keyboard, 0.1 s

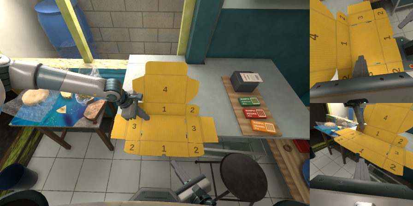R 86 690 170, -39 49 78, 89 0 45, 0. L -42 642 384, 46 88 5, -4 8 -100, 0. Base. Head 2 53. Camera 705, 0 80 60, 100 0 0

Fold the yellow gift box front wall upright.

R> a3 f6 w7 L> d15 f3 s1 i1 j1
